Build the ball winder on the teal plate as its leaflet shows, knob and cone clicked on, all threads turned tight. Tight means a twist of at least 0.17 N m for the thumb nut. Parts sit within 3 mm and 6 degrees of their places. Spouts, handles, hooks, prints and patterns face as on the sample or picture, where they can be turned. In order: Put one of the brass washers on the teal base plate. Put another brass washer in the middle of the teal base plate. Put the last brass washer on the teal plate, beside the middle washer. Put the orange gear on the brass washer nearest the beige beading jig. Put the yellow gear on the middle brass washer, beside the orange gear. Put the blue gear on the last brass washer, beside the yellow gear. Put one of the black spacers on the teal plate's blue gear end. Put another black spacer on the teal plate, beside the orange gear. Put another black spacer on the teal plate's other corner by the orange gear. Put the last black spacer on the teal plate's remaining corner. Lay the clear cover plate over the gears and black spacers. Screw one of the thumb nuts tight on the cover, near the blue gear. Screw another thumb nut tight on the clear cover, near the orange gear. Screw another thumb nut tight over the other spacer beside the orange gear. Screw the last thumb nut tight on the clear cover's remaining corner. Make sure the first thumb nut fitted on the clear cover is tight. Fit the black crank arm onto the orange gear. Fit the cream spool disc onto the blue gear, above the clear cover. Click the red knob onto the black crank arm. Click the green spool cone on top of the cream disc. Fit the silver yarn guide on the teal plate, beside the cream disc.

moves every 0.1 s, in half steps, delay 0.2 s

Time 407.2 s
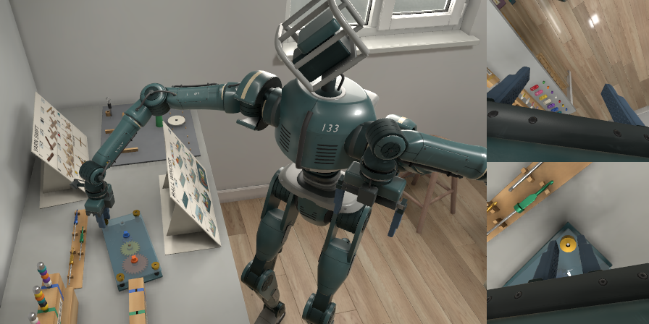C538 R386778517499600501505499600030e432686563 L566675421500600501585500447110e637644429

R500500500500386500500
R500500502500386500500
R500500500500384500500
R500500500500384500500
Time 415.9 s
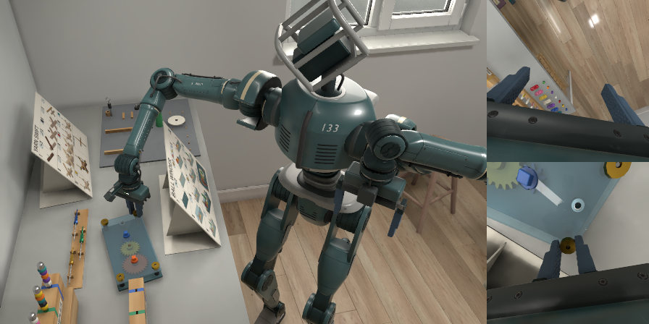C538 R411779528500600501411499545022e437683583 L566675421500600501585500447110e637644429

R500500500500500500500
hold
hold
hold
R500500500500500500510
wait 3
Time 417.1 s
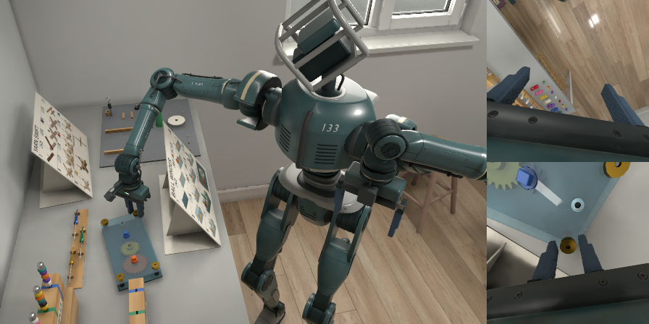C538 R411778528500600501411499545032e438683584 L566675421500600501585500447110e637644429

R500468502
hold
R500494500
hold
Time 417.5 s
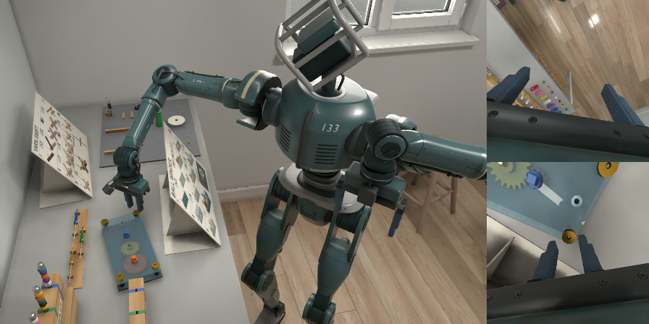C538 R411771528501600501411500546032e439682587 L566675421500600501585500447110e637644429

hold
B499499500
B497497500
B493492500
B488487500
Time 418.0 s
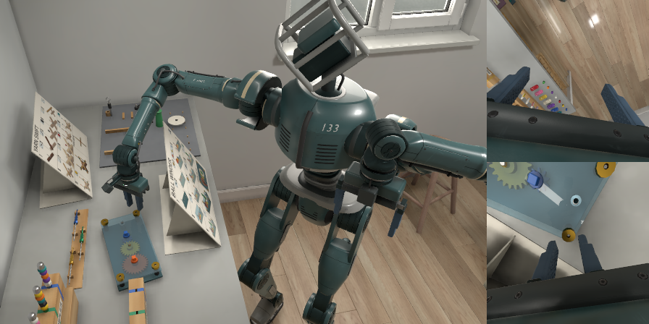C538 R411770528501600501411500546032e439682587 L566676421500600501585500447110e637644429

B484482500
B480478500
B477474500
B473470499
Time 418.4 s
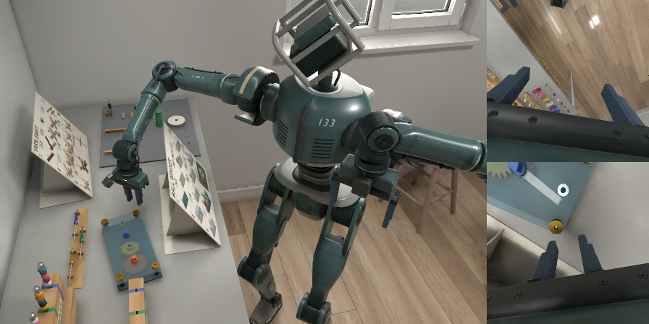C538 R409770535501600501411500546032e437682594 L564675429500600501585500447110e636644435

B470467499
B468465499
B467463500
B466462500
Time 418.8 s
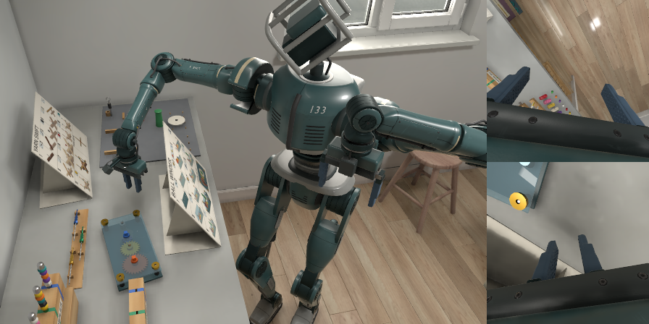C538 R405770552501600501412500547032e434682610 L560675446500600501585500447110e632644451

B465461500
B465461499
B466462499
B467463500
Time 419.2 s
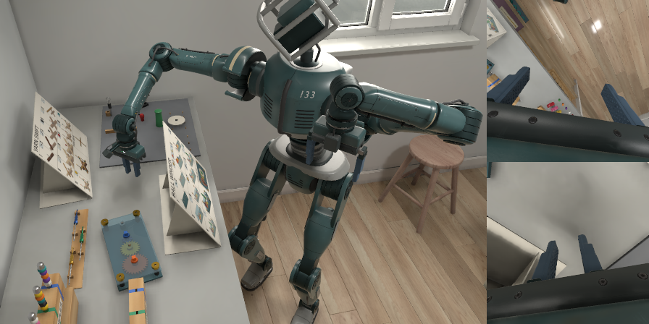C538 R400770574501600501412500547032e429682630 L555675467500600501585500447110e627644471

B468465500
B470467500
B473470499
B477474500
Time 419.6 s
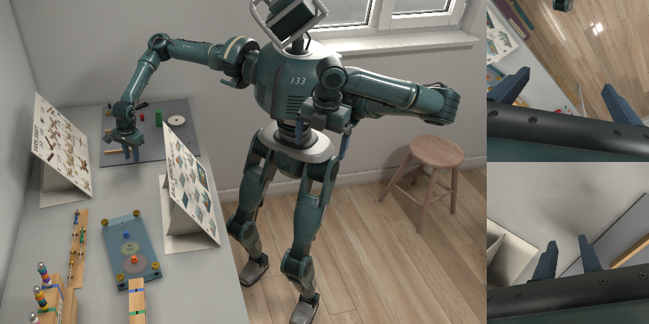C538 R395770594501600501412501547032e424682651 L550675487500600501585500447110e622644492

B480478500
B484482500
B488486499
B492491500
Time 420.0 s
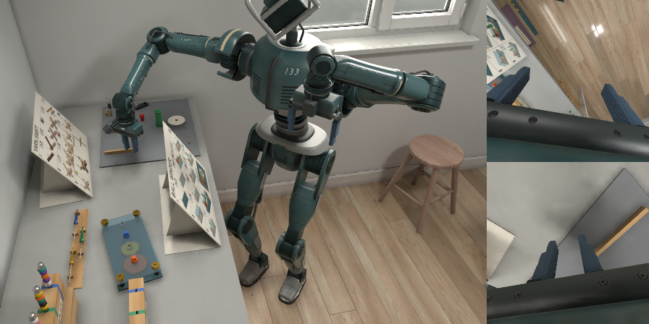C538 R392770608501600501412501547032e420682666 L547675501500600501585500447110e618644506

hold
hold
hold
hold
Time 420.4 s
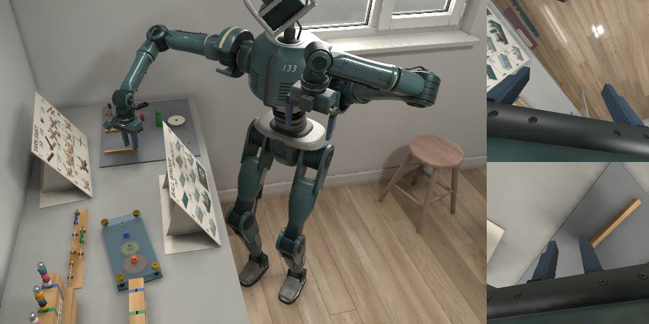C538 R391770612501600501412501547032e419682671 L546675505500600500585500447110e617644512

hold
hold
hold
R498500516500516500510
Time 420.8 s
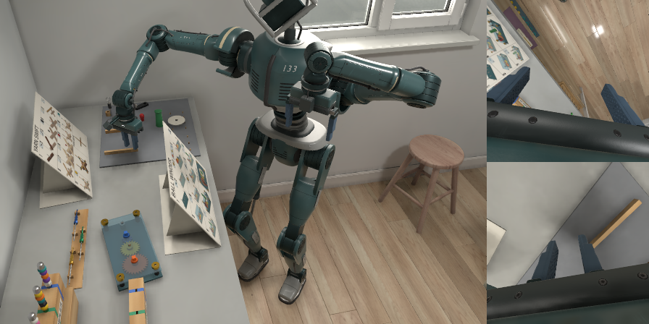C538 R391770612501600501412500547032e419682671 L546675505500600501585500447110e617644512

R497500535500532500500
R495502545498540500500
R494502543498540502500
R496500541500540502500
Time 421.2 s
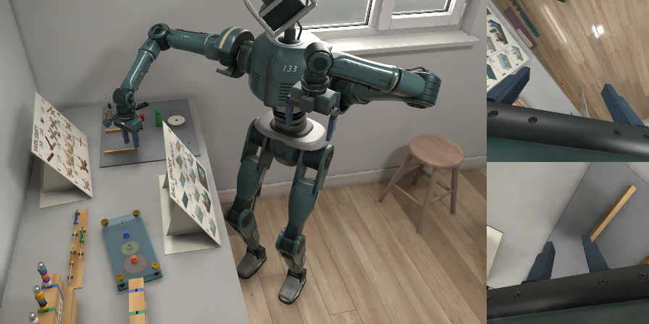C538 R391770616501600501419500559042e420682674 L546675505500600501585500447110e617644512

R496500541500540500500
R496500543500540500500
R494502543500540500500
R496502541500540502500
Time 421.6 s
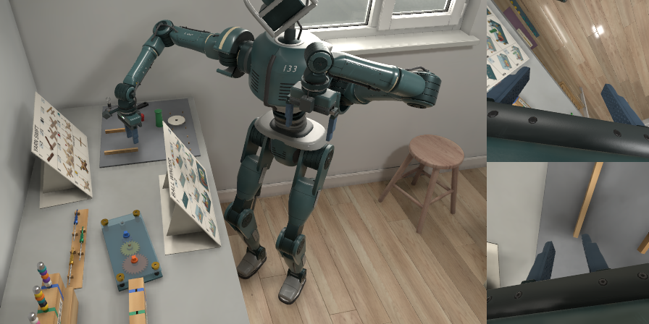C538 R390770625500600500440500580042e424681680 L546675505500600501585500447110e617644512

R494500541500540502500
R494500543500540500500
R494500543498540500500
R496502543500540502500
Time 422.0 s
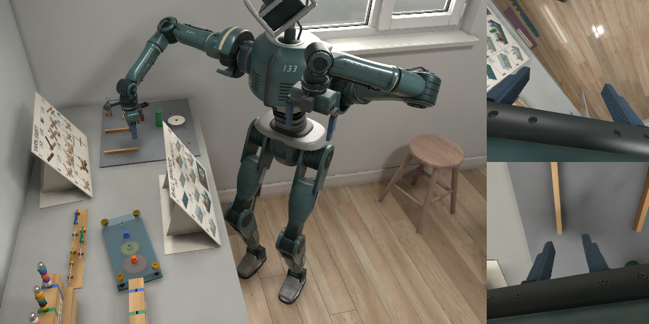C538 R389770634499600501465499594042e428679685 L546675505500600501585500447110e617644512

R496500543500538502500
R496500541500538500500e517500522
R494500541500540500500e517500522
R494502543500540502500e517502520
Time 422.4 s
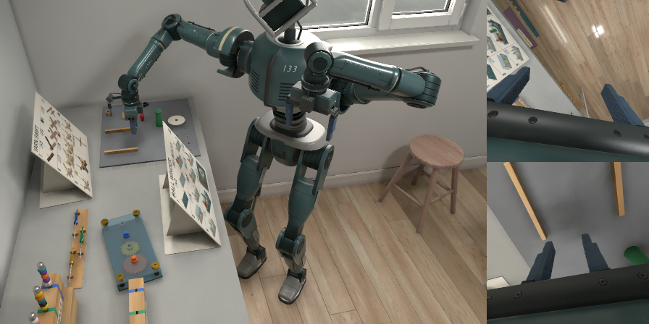C538 R388770643498600501493499600042e432678690 L546675505500600501585500447110e617644512

R496502543500540502500
R496502543500540500500
R496500543500540500500
R496500543502540502500
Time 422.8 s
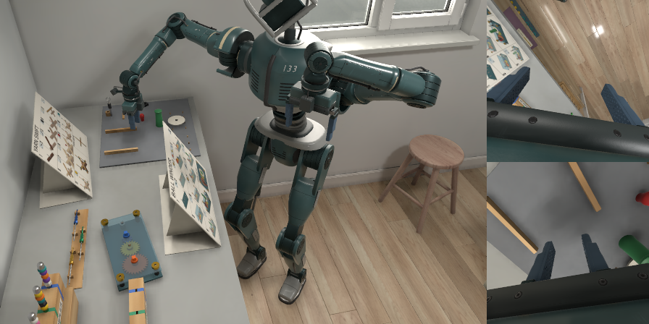C538 R388771652497600501523499597042e436678694 L546675505500600501585500447110e617644512

R496500543502540502500
R494500543500540502500
R496500543500538500500e516500514
R496502543500538500500e516504514
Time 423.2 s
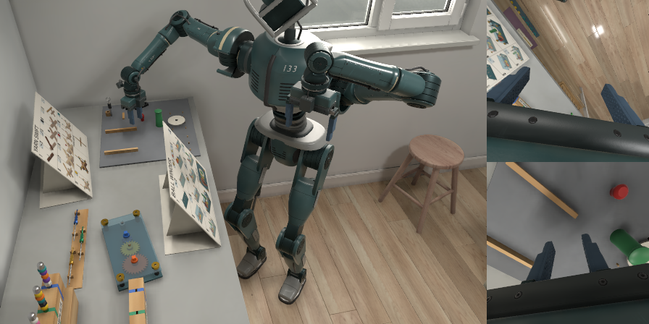C538 R387770661497600503550499587042e439677697 L546675505500600501585500447110e617644512

R496502541500540500500
R496500543502540500500
R496500543502540502500
R496500543502540502500
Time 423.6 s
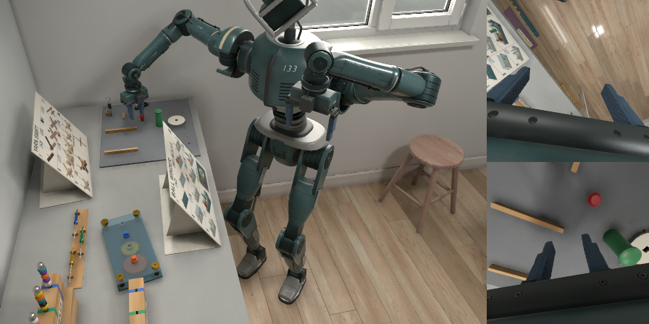C538 R386771670497600504573499569042e442677700 L546675505500600501585500447110e617644512

R496502543502540500500
R496500543500540500500e511504508
R496500543500540500500
R496500543502538502500
